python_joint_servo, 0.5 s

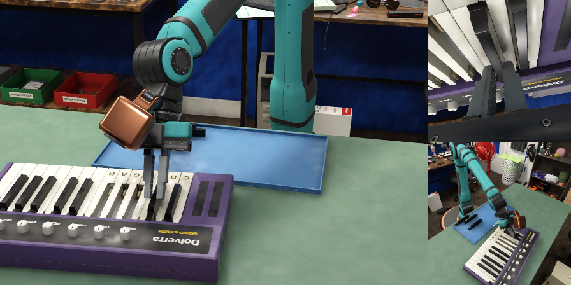R joints 10 0 109 20 42 -35, 752 -71 69, 54 14 -83, -23 97 1, 10. Camera 1556 345 660, -82 -31 -48, -35 94 -1
arm.servo_j([0.176, -0.007, 1.896, 0.351, 0.727, -0.604])
arm.gripper.move(0.010)

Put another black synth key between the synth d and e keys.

arm.servo_j([0.176, 0.002, 1.923, 0.367, 0.692, -0.623])
arm.gripper.move(0.000)
